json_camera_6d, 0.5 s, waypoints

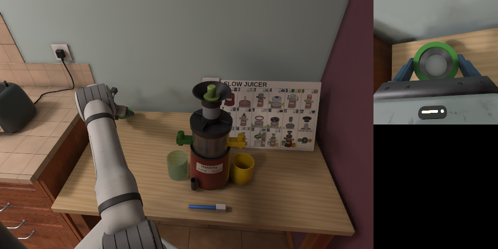R -328 -59 1272, 16 9 98, 98 9 -17, 91. Base. Camera 816, -4 -77 -64
{"arm": {"position": [-0.328, -0.059, 1.272], "rotation": [0.104, -0.992, 0.077, 0.982, 0.090, -0.166], "gripper": 0.091}, "base": [0.000, 0.000, 0.000]}

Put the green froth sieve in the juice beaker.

{"arm": {"position": [-0.221, 0.010, 1.107], "rotation": [0.386, -0.922, -0.018, 0.808, 0.348, -0.475], "gripper": 0.087}, "base": [0.000, 0.000, 0.000]}
